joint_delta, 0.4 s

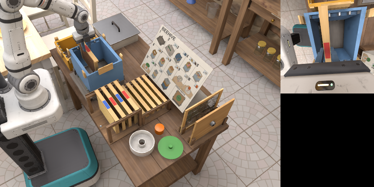R joints -23 7 127 1 45 104, 409 151 298, 0 1 -100, 99 14 0, 22. Torso joints 520. Base. Camera 226 -966 1288, 25 56 -79, 91 -42 0

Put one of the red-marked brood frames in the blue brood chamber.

R503557533515406484489 B500500500
